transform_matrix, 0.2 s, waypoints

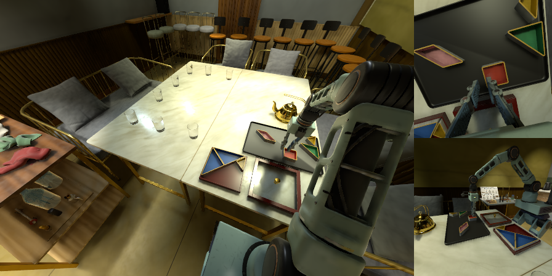R 597 -58 78, 0 0 -100, 1 -100 0, 22. Base. Camera -7 165 677, 62 26 -74, 38 -92 0
matrix: 1.000 0.012 -0.002 0.597 0.012 -1.000 0.004 -0.058 -0.002 -0.004 -1.000 0.078; gripper: 0.022
base: 0.000 0.000 0.000

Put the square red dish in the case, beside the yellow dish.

matrix: 1.000 0.014 0.004 0.602 0.014 -1.000 0.001 -0.065 0.004 -0.001 -1.000 0.072
